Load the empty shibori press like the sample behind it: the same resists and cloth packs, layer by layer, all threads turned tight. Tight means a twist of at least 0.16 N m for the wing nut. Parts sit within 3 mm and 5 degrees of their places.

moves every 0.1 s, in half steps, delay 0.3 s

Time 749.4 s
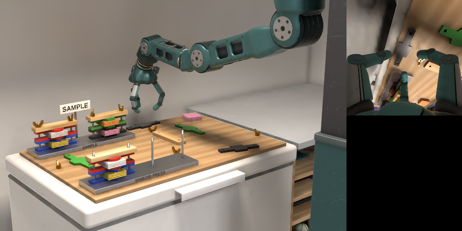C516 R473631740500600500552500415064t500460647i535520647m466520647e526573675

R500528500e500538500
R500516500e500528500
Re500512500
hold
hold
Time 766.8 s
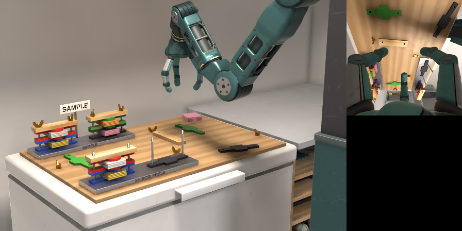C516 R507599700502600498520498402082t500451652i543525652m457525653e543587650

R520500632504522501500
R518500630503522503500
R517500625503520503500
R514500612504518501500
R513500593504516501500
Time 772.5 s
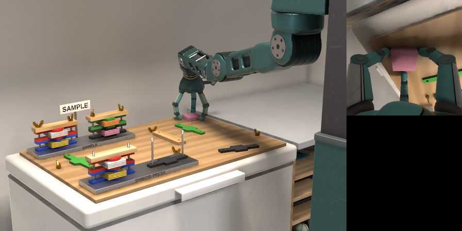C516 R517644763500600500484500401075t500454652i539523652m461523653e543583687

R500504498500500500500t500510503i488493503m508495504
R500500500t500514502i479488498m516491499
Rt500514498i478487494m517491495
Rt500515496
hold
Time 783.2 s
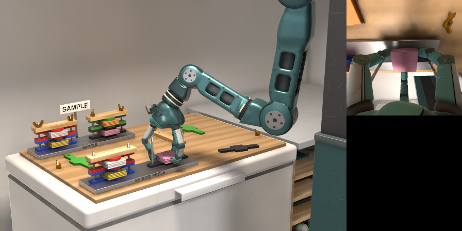C516 R496639640499600500599501512065t500458652i537522652m468519651e571603618

hold
hold
Rm498501500
hold
hold
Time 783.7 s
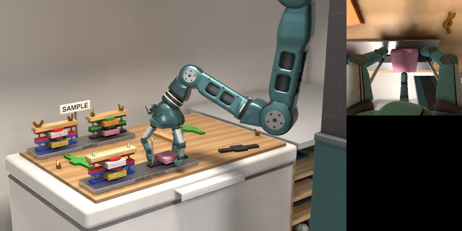C516 R496639640499600500599501512083t500450653i543525652m457525652e571603618

hold
R500498500
R500496500
R500494500
R500488500
R500476500
R500468500
R500464500
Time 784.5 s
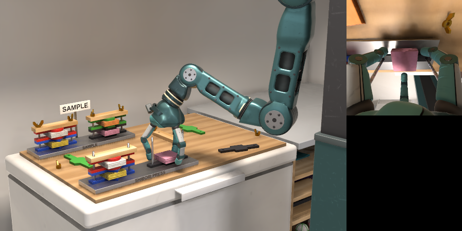C516 R496637640499600500599501512083t500450653i543525652m457525652e570603618

R500472500
R500486500
R500496500
hold
hold
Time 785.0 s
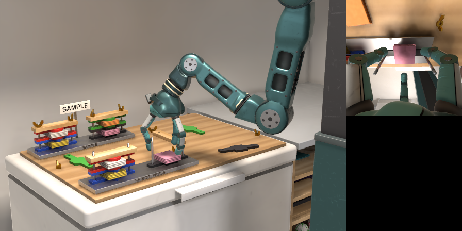C516 R496630640499600500599501512083t500450653i543525652m457525652e568602619

hold
R503486503t500506500i495497500m505497500
R510470511500502500500t500511493i490494492m510494493
R523448526500504500500t500512490i490494490m510494491
R537438542500508500500t500506496i496498500m504498500
R554454560500510500500t500507497i492495498m508495497
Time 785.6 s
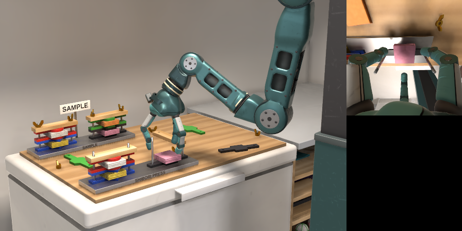C516 R496629640499600500599501512081t500451653i542524652m457525652e567602619

R566480575500512498500t500502497i498499497m502499496
R581496583499512498500t500503499i494496495m506496496
R591500583500514498500t500507499i491495495m509495496
R601502577500514498500t500498500i503502498m498501498
R609504569500514498500t500498500i502501500m499501499
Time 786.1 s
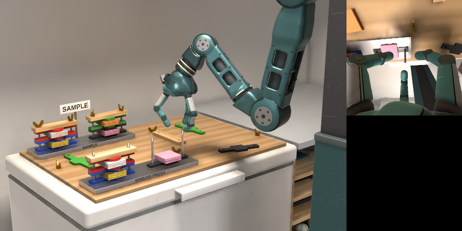C516 R507618653499600500600501504051t500466644i529517645m471517645e567602623

R615512560500514498500t500501498i498499498m502499497
R616526548500512498500t500499499i502501500m497502500
R599550532500510498500t500498498i504502500m496502500
R575572520500508498500
R545580509
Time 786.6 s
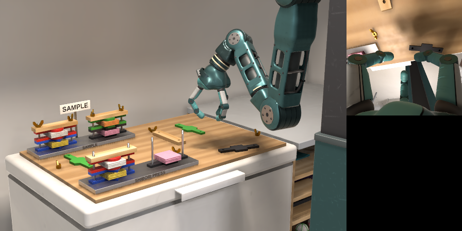C516 R537620673499600499600501490046t500467643i526515641m474515641e576603623

R522574503500502498500
R508552500
R502528500
R500510500
hold
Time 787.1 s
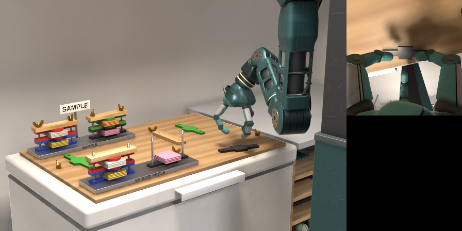C516 R551636677499600499599501486055t500464641i531518642m469518642e579603615

R500500500
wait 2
R500504500
R500508500502502499500
R500510500
R498510500
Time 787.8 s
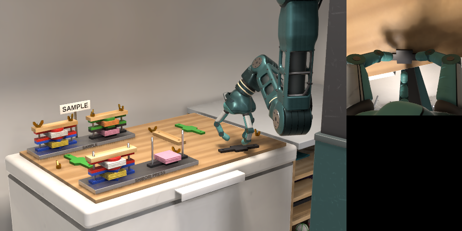C516 R551639677500600499599500486055t500464641i531518642m469518642e579603613

R500512500
R500512500
R500512500
R500512500
R500512500
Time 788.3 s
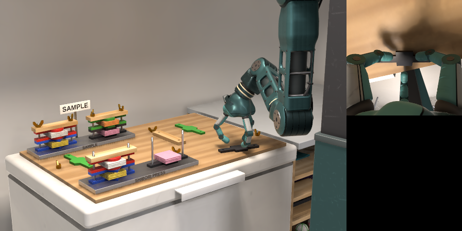C516 R551642677500600500599500485055t500464641i531518642m469518642e579603612

R500512500
R500510500
R500506500
hold
hold
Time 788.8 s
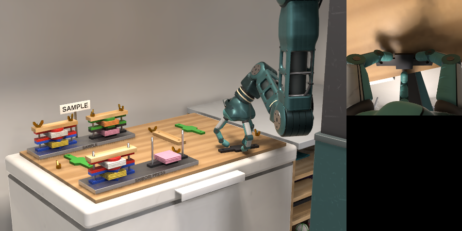C516 R551646677500600500599500485055t500464641i531518642m469518642e579603611

Ri500500499m500500499
R500502500t500506495i496498495m504498495
R500504500500498502500
Rt500504496i496498496m504498496
R500502500500500500500i496498499m503498499
Rt500497503i501500500m504497500
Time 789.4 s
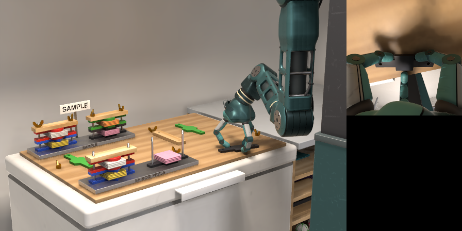C516 R551646677500600500599500485048t500469638i528516638m472516638e579603611

Rt500500502i496498498m504498498
Rt500505500i492495495m508495495
Rt500504500i493496497m505497497
Rt500506497i491495496m507496497
Rt500507495i490494495
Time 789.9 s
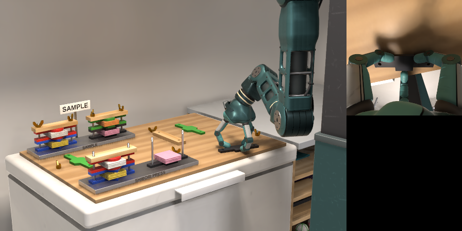C516 R551647677500600500599500485044t500468639i527516637m476514636e579603611

Rm508495497
Rt500508495i489493494m509495496
R498498500
R492486498t500509495i487492493m510494495
R482466496500498500500
R453430491500494500500t500510495i486492492m511494494
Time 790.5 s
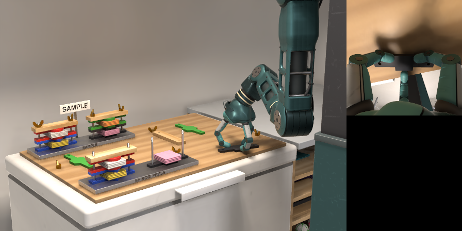C516 R551647677500600500599500485044t500468638i527516637m477514636e579603611

R419398479500490500500
R388386461500486500500
R372394443500484500500
R368428425498484501500
R375462413498482501500
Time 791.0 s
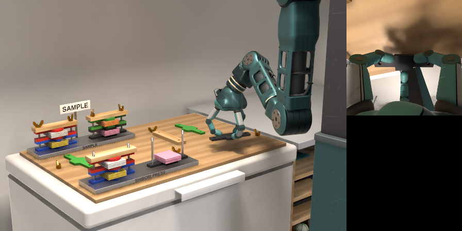C516 R542633675500600501599500489044t500468638i527516637m477514636e578603616

R389486404498482501500
R406496404500484502500
R423500416500486502500
R440502432500488502500
R461502458498492501500
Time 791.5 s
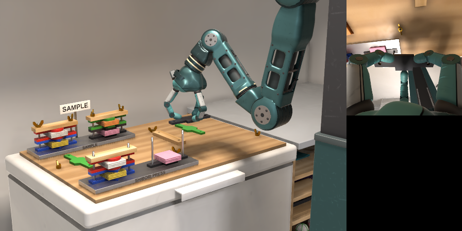C516 R510617655501600500600499505044t500468638i527516637m477514636e566602624

R480506481498496500500
R493512494
R500516498
R502512500500500502500
hold
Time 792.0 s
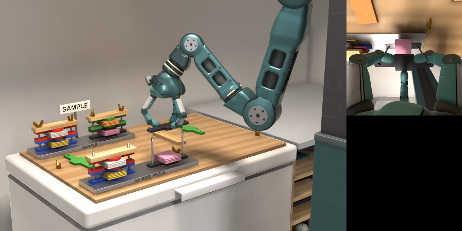C516 R496617640501600500599499514044t500468638i527516637m477514636e561601622

hold
hold
R500500500500498500500
R500502500
R500506500500498498500
R500510500500498498500
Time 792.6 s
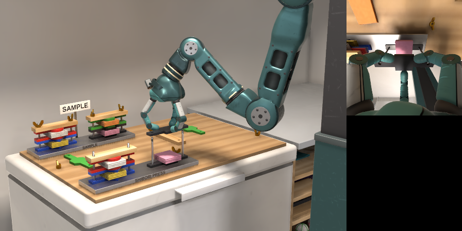C516 R496619640500600500599500514044t500468638i527516637m477514636e562601621

R498512500
R500512500
R500510500
R500512500
R500512500
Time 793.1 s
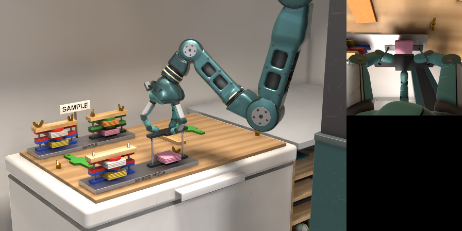C516 R496621640501600500599499515044t500468638i527516637m477514636e562601621

R500512500i486491492
R500508500
R502504500
hold
R500500500
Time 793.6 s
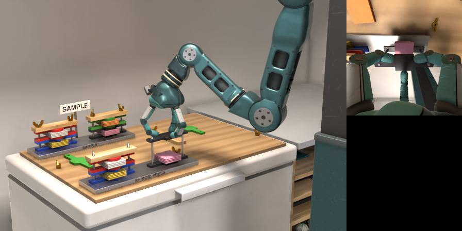C516 R496624640501600500599499515044t500468638i527516637m477514636e564602621

hold
R500504500
R500510500
R500522500
R500534500i486491491m511495494
R500542500
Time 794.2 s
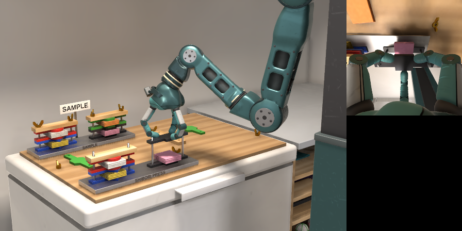C516 R496626640501600500599499515044t500468638i527516637m477514636e565602620

R500542500
R500534500
R500522500
R500512500
hold
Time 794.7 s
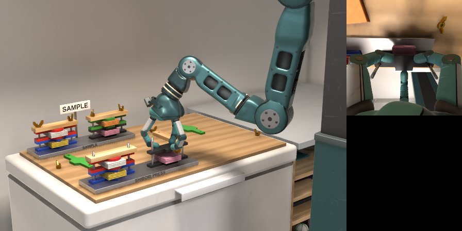C516 R496635640501600500599499515044t500468638i527516637m477514636e569603618

Ri486490491m511495494
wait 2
Rt500505497i492495496m506497497
Rt500500501i499500500m501500500
R500498500t500499501i501500500m499500500
Rt500498503i502501501m498501500
R500500500t500498503i503502502m497502500
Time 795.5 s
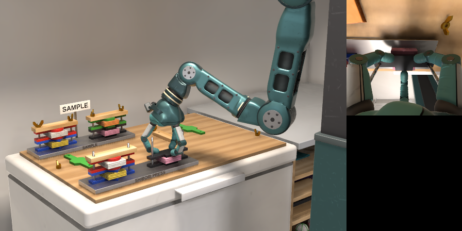C516 R496637640501600500599499515044t500468638i527516637m477514636e569603618

Rt500497504i503502504m497502500
Rt500497504i503502504m497502500
Rt500495504
Rt500497502
Rt500493503
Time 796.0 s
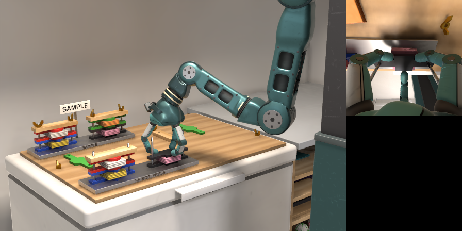C516 R496637640501600500599499515050t500465642i530517639m474515636e569603618

Rt500497500
Rt500498499
R500504500t500501497
R500500500t500502497
R500496500
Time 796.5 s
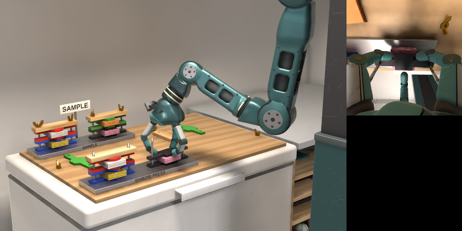C516 R496636640500600500599500515055t500462644i532518642m472516636e570603618

R500490500t500501500m497502505
R496484501t500500501
R489474502500498500500
R468448505500492500500
R438414508500484500500m500500501
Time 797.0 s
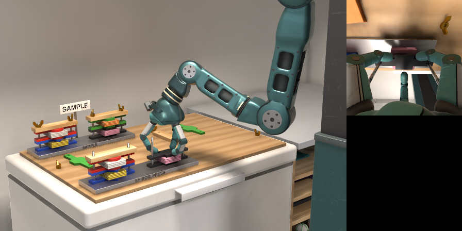C516 R496636640501600500599499515054t500464640i532518642m471517637e569603618

R404396514500476500500
R378398518500468500500
R366422519500464500500
R360456520500464500500
R368482518500466500500
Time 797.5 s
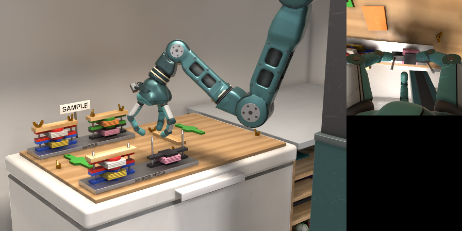C516 R484619642500600501597500526056t500464642i532518642m469518642e551598625

R381494517500470502500
R392500515499472504500
R406502515499476504500
R421504512500480502500
R438504510500484502500
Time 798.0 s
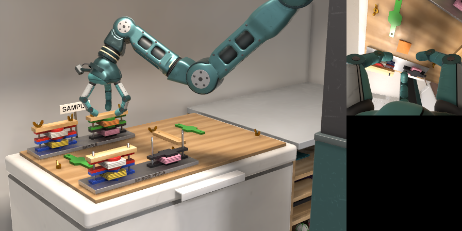C516 R447608647501600500583499556056t500464642i532518642m469518642e516572637

R459502507501490502500
R478502505
R493502503500498502500
hold
hold
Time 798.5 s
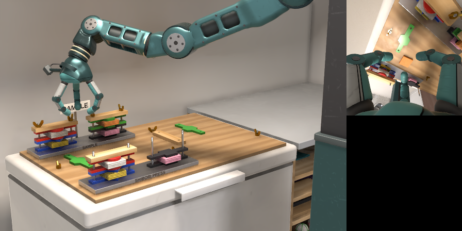C516 R431608649501600500574499568056t500464642i532518642m469518642e505554640

hold
hold
hold
R500506500
R500518500e500520498
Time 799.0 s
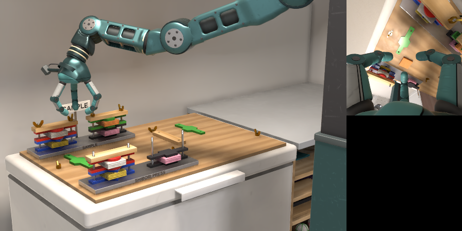C516 R430608650500600500573500568056t500464642i532518642m469518642e505552640

R500532500e500538498
R500546500e500550498
R498554501e500548500
R500560500e500548500
R500550500e500548500
R500546500e500548498
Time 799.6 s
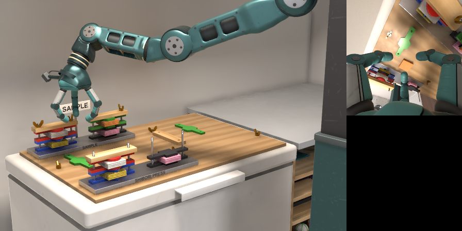C516 R430615650500600500573500568056t500464642i532518642m469518642e505559640

R500544500e500548498
R500546500e500548498
R500548500e500548500
R500548500e500548500
R500538500e500548500
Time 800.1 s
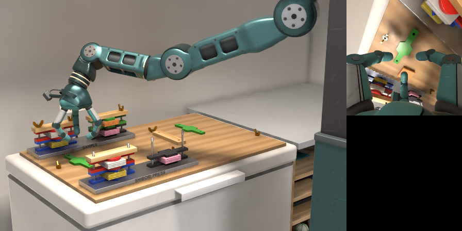C516 R430628650500600500573500568056t500464642i532518642m469518642e505571640

R500524500e500538500
Re502518500
hold
hold
hold
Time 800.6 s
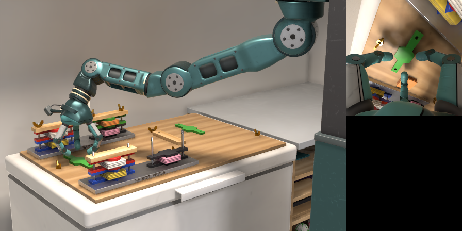C516 R430639649500600500573500568056t500464642i532518642m469518642e505583640

hold
hold
R500506502
R500510502
R500510502501502502500
R500512502
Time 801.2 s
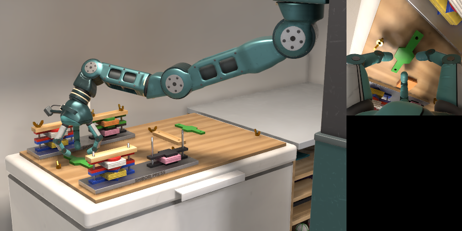C516 R430639649500600500573500568056t500464642i532518642m469518642e505583640

R502514500500500500500
R502512500
R500512500
R500512500
R500512500
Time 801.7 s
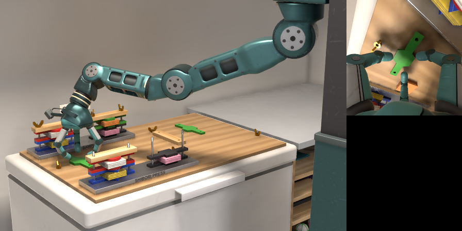C516 R430642650500600500573500568056t500464642i532518642m469518642e505584640

R500512500
R500510500
R500506500
hold
hold
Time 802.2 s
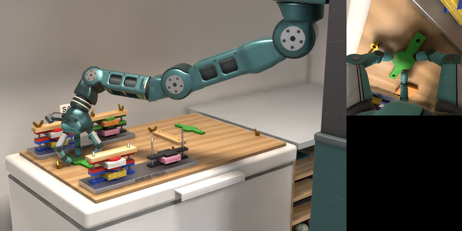C516 R430646650500600500573500568056t500464642i532518642m469518642e505583640

hold
R500502500t500504496i495497495m504498495
R498504500t500511495i490494495m509495495
Rt500502500i497498500m502499500
R500502500t500502500i497498500m503498500
Rt500501499m502499500
